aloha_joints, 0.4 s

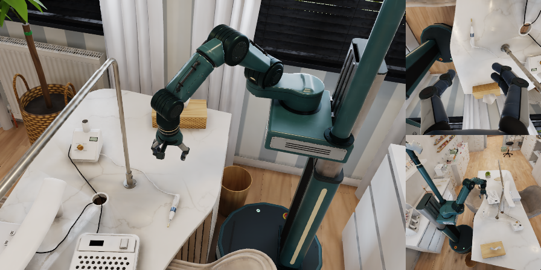R joints -6 -48 43 83 -7 62 57, 434 292 1059, 1 -17 -99, 100 1 1, 61, tips 0 -38 123, 10 37 124, -10 37 123. Torso joints 821. Camera 219 1043 1862, 12 -73 -67, -98 -21 6
[-0.096, -0.840, 0.746, 1.444, -0.121, 1.083, 0.995, 0.57, 0.000, -0.038, 0.123, 0.010, 0.037, 0.124, -0.010, 0.037, 0.123, 0.821]

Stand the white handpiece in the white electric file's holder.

[-0.099, -0.838, 0.736, 1.445, -0.121, 1.092, 0.994, 0.57, 0.000, -0.038, 0.122, 0.010, 0.038, 0.124, -0.010, 0.037, 0.123, 0.780]
